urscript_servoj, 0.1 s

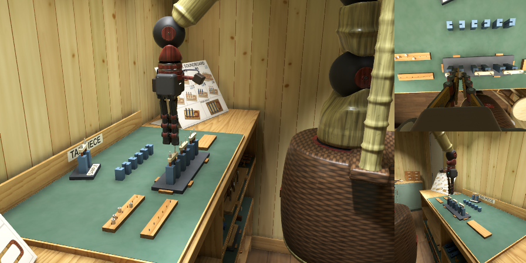R joints -27 3 33 100 0 44 18, 471 229 148, 0 0 -100, 16 -99 0, 7. Torso joints 267. Camera 16 1031 444, 41 -87 -29, -90 -43 0
servoj([-0.4772, 0.0534, 0.5736, 1.7522, -0.0005, 0.7614, 0.3135])
rq_move(241)
set_torso([0.267])

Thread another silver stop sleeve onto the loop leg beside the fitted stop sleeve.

servoj([-0.4768, 0.0591, 0.5796, 1.7524, -0.0005, 0.7482, 0.3131])
rq_move(254)
